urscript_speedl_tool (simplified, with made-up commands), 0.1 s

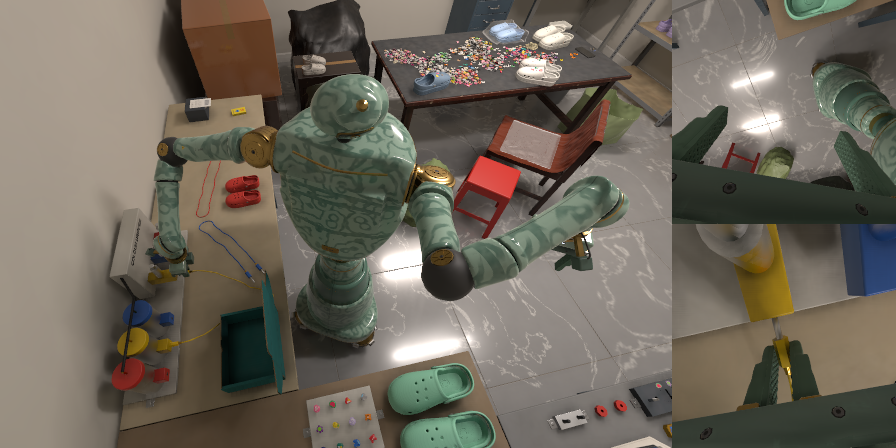R -553 1072 514, -13 99 -1, -21 -1 98, 13. L 464 637 346, 0 100 0, -95 0 32, 110. Base. Camera 1943, 1 82 57, 100 -1 0

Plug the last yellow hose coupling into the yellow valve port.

right: speedl(in_tool([0.053, 0.003, 0.008, 0.01, 0.06, 0.00]), a=5)
right: rq_move(255)
left: speedl(in_tool([0.000, 0.000, 0.000, 0.00, 0.00, 0.00]), a=5)
left: rq_move(0)
set_base([0.000, 0.000, 0.00])
